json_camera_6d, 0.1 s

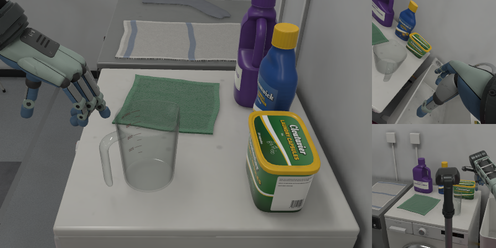R -156 -16 526, -3 81 58, 100 1 4, 69, tips 13 -10 103, 14 89 104, 4 54 94, -11 55 97, -22 67 91. Camera 1420, 3 -81 -58
{"arm": {"position": [-0.156, -0.016, 0.526], "rotation": [-0.025, -0.583, 0.812, 0.999, 0.013, 0.040], "gripper": 0.069, "thumb": [0.013, -0.010, 0.103], "index": [0.014, 0.089, 0.104], "middle": [0.004, 0.054, 0.094], "ring": [-0.011, 0.055, 0.097], "little": [-0.022, 0.067, 0.091]}}

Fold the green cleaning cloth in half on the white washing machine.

{"arm": {"position": [-0.156, -0.016, 0.526], "rotation": [-0.025, -0.583, 0.812, 0.999, 0.013, 0.040], "gripper": 0.061, "thumb": [0.013, -0.010, 0.103], "index": [0.014, 0.089, 0.104], "middle": [0.005, 0.036, 0.067], "ring": [-0.009, 0.033, 0.059], "little": [-0.018, 0.032, 0.051]}}
